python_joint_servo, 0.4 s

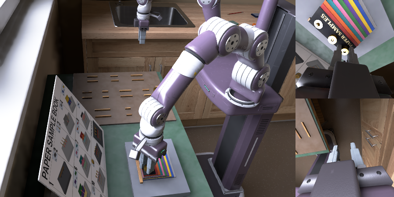R joints 39 16 20 104 0 40 -39, 344 -417 942, 0 1 -100, 0 -100 -1, 32. L joints 26 31 30 77 0 42 -168, 461 387 872, 0 1 -100, -62 79 0, 19. Torso joints 667. Base. Camera 623 941 1555, -20 -79 -59, -98 19 8
right.servo_j([0.681, 0.281, 0.342, 1.822, 0.006, 0.701, -0.684])
right.gripper.move(0.032)
left.servo_j([0.459, 0.540, 0.524, 1.338, -0.006, 0.736, -2.934])
left.gripper.move(0.019)
torso.move(0.667)
base.move(0.000, 0.000, 0.000)

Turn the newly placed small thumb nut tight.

left.servo_j([0.460, 0.542, 0.524, 1.336, -0.006, 0.734, -2.804])
left.gripper.move(0.034)
